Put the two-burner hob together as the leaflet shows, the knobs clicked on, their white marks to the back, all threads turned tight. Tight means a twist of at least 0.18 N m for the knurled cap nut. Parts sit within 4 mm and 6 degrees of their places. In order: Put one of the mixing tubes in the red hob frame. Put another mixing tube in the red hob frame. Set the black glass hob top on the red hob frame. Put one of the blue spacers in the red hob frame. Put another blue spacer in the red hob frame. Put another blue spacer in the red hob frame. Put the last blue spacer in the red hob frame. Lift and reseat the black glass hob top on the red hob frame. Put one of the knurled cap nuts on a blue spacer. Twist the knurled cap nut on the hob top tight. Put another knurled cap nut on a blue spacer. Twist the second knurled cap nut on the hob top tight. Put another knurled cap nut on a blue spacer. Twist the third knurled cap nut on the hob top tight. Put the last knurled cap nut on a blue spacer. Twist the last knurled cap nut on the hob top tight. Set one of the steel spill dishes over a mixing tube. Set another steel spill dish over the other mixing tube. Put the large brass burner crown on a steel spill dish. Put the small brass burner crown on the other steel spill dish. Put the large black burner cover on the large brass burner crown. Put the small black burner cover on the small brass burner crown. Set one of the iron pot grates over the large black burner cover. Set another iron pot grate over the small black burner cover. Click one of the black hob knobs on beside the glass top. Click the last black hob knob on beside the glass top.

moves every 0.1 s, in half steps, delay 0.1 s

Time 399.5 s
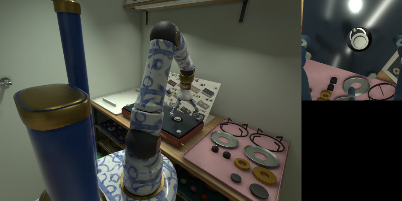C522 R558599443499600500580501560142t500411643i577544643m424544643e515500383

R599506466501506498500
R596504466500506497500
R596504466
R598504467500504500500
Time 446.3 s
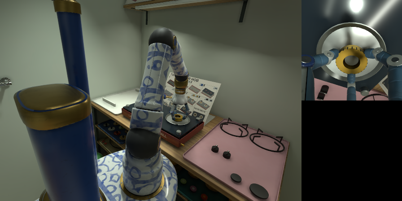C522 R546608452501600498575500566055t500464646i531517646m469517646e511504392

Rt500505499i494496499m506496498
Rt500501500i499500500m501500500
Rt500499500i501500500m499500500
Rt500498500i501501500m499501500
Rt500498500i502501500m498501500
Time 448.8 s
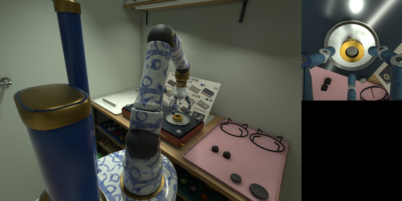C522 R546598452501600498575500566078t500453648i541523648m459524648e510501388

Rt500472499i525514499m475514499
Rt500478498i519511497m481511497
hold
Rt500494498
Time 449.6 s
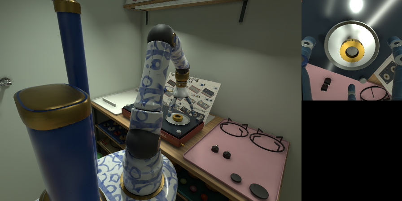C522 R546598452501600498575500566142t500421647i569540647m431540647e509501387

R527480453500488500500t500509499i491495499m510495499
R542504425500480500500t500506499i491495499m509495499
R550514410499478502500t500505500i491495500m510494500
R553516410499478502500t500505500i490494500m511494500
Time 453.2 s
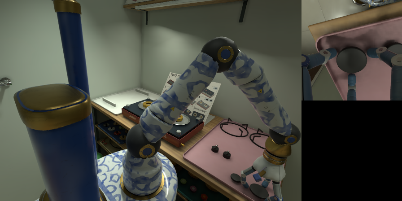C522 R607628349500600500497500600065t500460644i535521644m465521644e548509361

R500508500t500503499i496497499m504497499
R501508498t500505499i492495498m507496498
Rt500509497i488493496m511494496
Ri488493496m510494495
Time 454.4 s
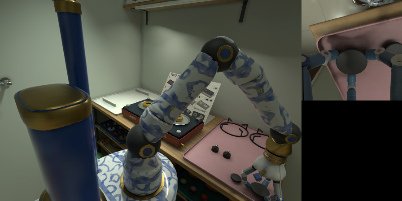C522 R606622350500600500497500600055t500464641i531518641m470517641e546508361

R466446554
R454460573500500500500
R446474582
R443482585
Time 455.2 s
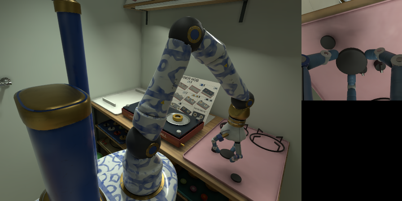C522 R584611384501600500497500600055t500464641i531518641m470517641e522497366

R445482586
R446482584
R445484586
R445484586
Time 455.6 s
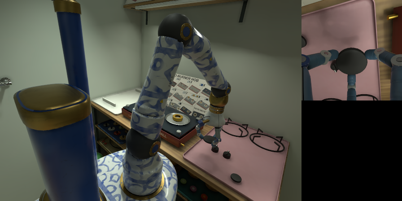C522 R572608403500600499497501600055t500464641i531518641m470517641e516496368

R445482586
R447482587503500500500
R445484586
R445484586
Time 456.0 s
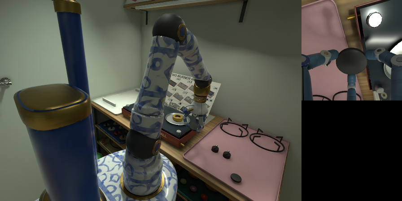C522 R559604422501600500498500600055t500464641i531518641m470517641e513496372

R444482588
R444482588
R445482586e488512541
R445484586i492493498
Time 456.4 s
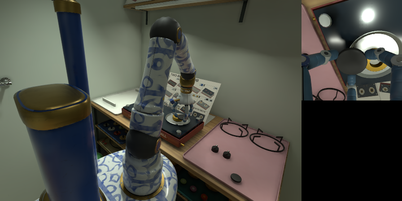C522 R545600444501600499498501600055t500464641i531518641m470517641e511498380

R445484586
R445482586
R445482586
R445482586
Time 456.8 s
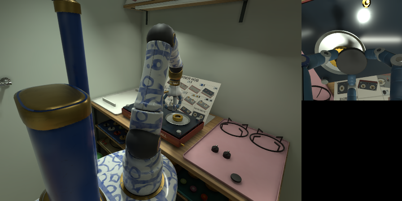C522 R534597461500600499497501600055t500464641i532517642m471517641e509502390

R445484586
R445484586
R445482586i490494497m507495498
R444482588
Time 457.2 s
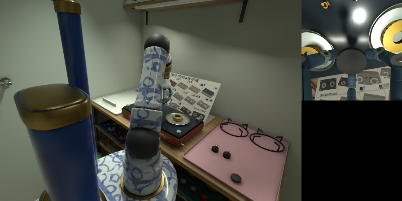C522 R520592483500600499497501600055t500464641i531517642m470517641e506510403

R443486585503500500500
R446496582
R452506574
R471522546
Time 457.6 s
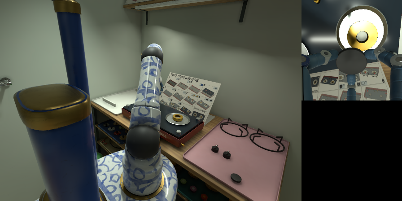C522 R509592498500600499497501600055t500464641i531517642m470517641e502524417

R491532516
R502520501
hold
R501500498
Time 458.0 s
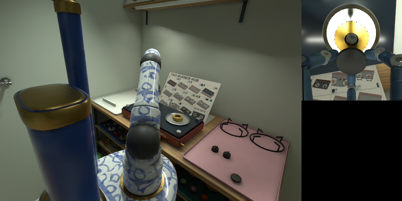C522 R508597500500600500497500600055t500464641i531517642m470517641e502527419

hold
R498502499
R487514491502500501500
R473526483500500503500
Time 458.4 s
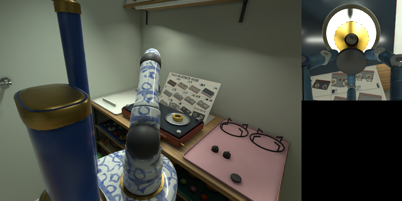C522 R507599500500600500498500600055t500464641i531517642m470517641e501525418

R471530482500500503500
R476532485
R487526491
R495518496
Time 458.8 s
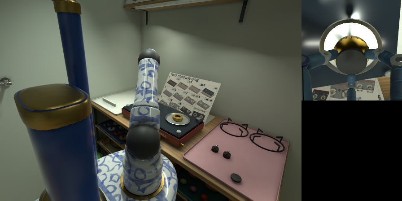C522 R502606496499600500498500600055t500464641i531517642m470516641e500523416

R500510500
R500502500
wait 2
Rt500504499i494495498m504497499
Rt500502499i497497498m502499499
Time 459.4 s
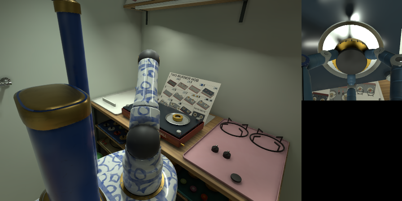C522 R502606496499600500498500600055t500463641i531517642m470517642e500523417

Rt500501500i499498499m500499500
Rt500501500i499499500m499500500
R500498500t500501500i499499500m501500500
R500496500t500500501i500500501m500500501
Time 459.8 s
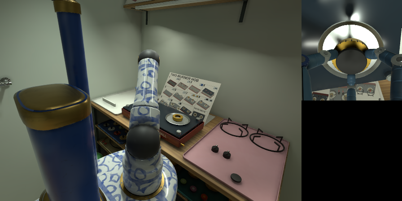C522 R502606496499600500498500600057t500463641i532518642m469517642e500523417

R501492498t500499502i500500502m500500502
R501492498t500497503i502501503m499501503
Rt500496503i503502502m497502502
Rt500496502i503502502m496503502
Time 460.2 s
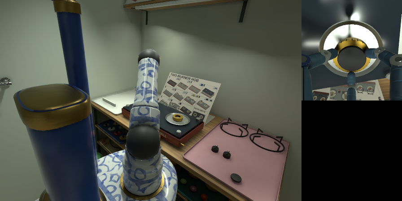C522 R502605496499600500498500600061t500460644i534519644m468518644e500523416

Ri503502501m496503501
hold
R500496500t500502497i499500497m500500497
R505478494t500506493i494497490m506497490
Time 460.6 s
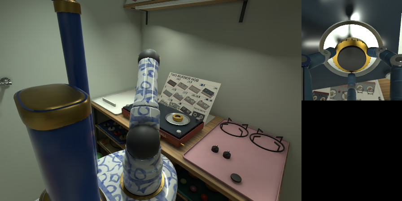C522 R502605496499600500498500600066t500458645i536520645m464520645e500523416

R510462483t500509489i492496488m508495488
R529472454t500507495i500500499m500500499
R549492429500498500500t500499500i501501502m499501502
R560502415t500498501i498499497m502499497
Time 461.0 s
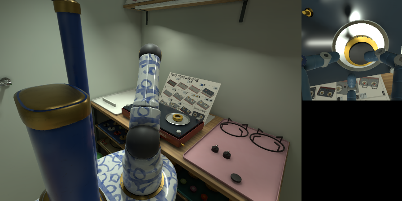C522 R508600487499600501497499600055t500466637i532518639m468518639e502514408

R559506412499498502500t500500497i496498494m504498494
R557506411497498500500t500504495
R558506414t500502499i501500501m499500501
R559506412498498499500t500499500i500500499m500500499
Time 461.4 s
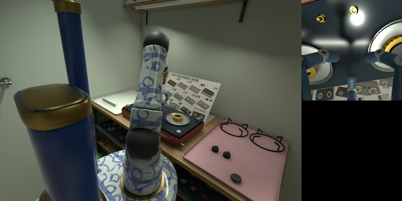C522 R523602465499600501495499600049t500467635i528516634m472516634e507504394

R559506412t500501500i499500499
R559506412497498500500t500499502m501499499
R558506414t500501500
R558506414t500501499
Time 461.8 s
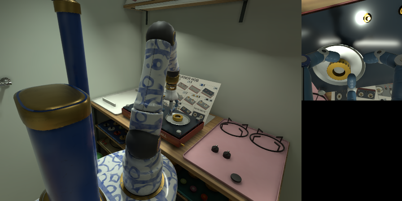C522 R536603446498600501494499600048t500467635i527516632m472515633e509498381

R558508414498498499500
R559508412
R557506411t500500499
R556506412497498500500t500500499m500501500
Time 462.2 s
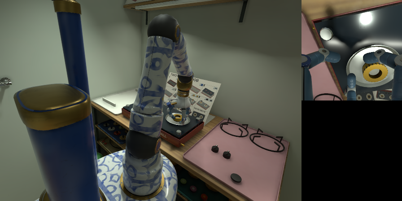C522 R548604428499600501493499600047t500468634i527516632m473515633e510495371

R558506414
R560506415498498499500
R558506414
R559508412
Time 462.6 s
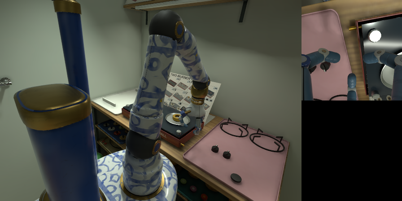C522 R562606406499600501492498600047t500468633i527516632m473516633e511494365

R558506414497498498500
R556506412
R558506414
R560506415498498499500
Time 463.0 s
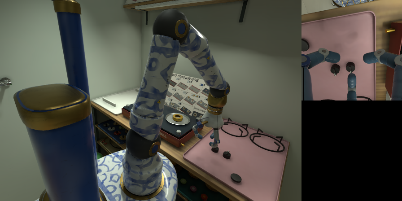C522 R574607389499600501490499600047t500468633i527516632m473516633e515495363

R558508414
R558508414
R557512415498498499500e541512508
R549530429e548518512
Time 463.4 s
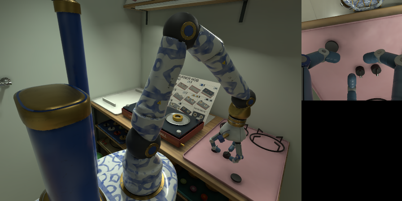C522 R587610370499600501489499599047t500468633i527516632m473516633e523497363

R539548447
R522550469
R507542490498500499500
R499524502
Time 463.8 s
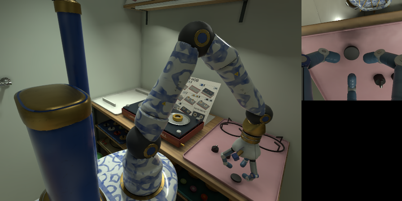C522 R592620362499600501489499599047t500468633i527516632m473516633e533501365

hold
hold
R500500500
R500504500
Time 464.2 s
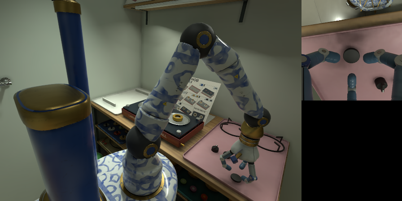C522 R592621362500600500489500599047t500468633i527516632m473516633e533501365

R503516502
R508530503498500499500
R508536503
R502534501
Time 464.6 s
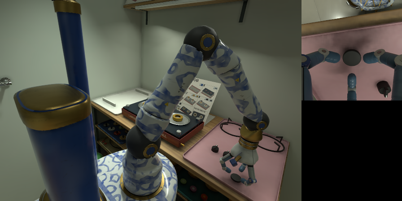C522 R593628363500600500489500599047t500468633i527516632m473516633e537504367

R500528500
R500518500
R500508500
R500502500
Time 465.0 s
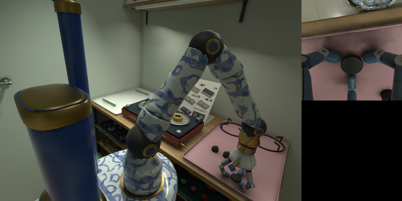C522 R593631363500600500489500599047t500468633i527516632m473516633e540505367

hold
Rt500502500i498498501m502498500
Rt500508500i493496501m507495500
Rt500511500i490494500m510494500
Rt500510500i490494500m510494500
Rt500501499i499499499m501500499
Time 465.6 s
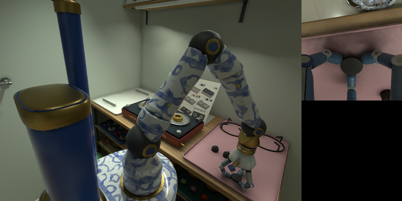C522 R593631363500600500489500599035t500474634i522513633m478513633e540505367

Rt500503497i495497496m505497496
Rt500506495i492495494m508495494
Ri491494494m509495494
hold
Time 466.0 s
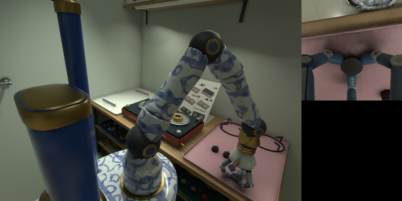C522 R593631363500600500489500599035t500475632i522513632m478512632e540505367

hold
R499476502i491495496m508496496
R496454509
R482452539
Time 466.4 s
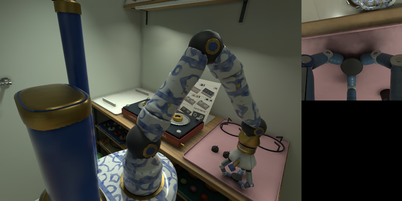C522 R593628363500600500489500599034t500475632i522513632m478512632e537503367

R468458568
R460464585
R458470588502500501500
R460472589
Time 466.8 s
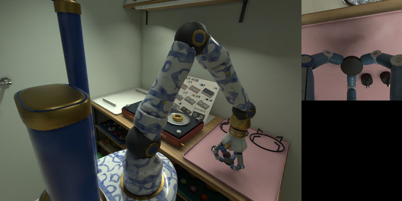C522 R586619379501600499489501599034t500475632i522513632m478512632e526499369

R459472591
R459472591
R460472589
R460472589
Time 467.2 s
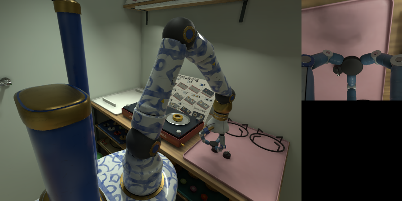C522 R576612399500600499489501599034t500475632i522513632m478512632e519497372

R460472589
R460472589
R460472589
R460472589
